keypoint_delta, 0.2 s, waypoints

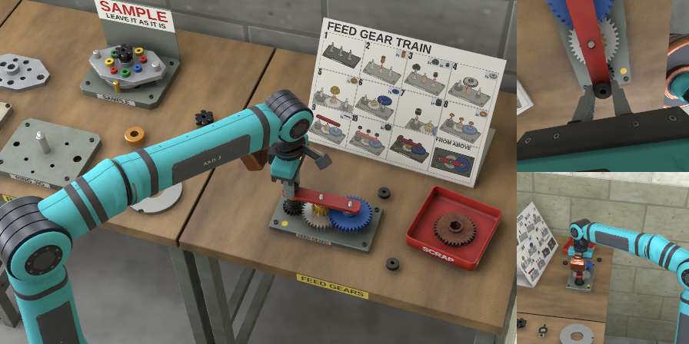R -45 1469 1177, 0 100 0, -35 0 -94, 27. Camera 1565, -6 77 64, 100 8 0

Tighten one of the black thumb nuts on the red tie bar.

R501500500515501478485501521
